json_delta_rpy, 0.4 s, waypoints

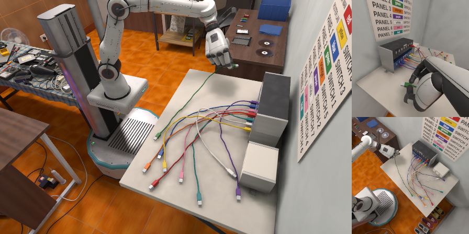R 733 107 107, 49 4 -87, 19 -98 6, 0, tips 25 51 154, 26 81 156, 9 64 89, -15 61 80, -31 59 73. Base. Camera 835 -800 698, -29 62 -73, 93 37 -5

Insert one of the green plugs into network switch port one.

{"arm": {"position": {"x": 46.5, "y": -35.2, "z": -20.0}, "rotation": {"roll": -0.6, "pitch": 0.2, "yaw": -16.5}, "thumb": {"thumb_x": 0.9, "thumb_y": 12.7, "thumb_z": -6.3}, "index": {"index_x": 2.0, "index_y": -12.0, "index_z": -6.2}, "middle": {"middle_x": 0.0, "middle_y": 0.0, "middle_z": -0.1}, "ring": {"ring_x": -0.3, "ring_y": 0.5, "ring_z": -0.4}, "little": {"little_x": 1.1, "little_y": -1.0, "little_z": 0.6}}, "base": {"forward": -0.3, "left": 0.6, "turn_left": 0.0}}
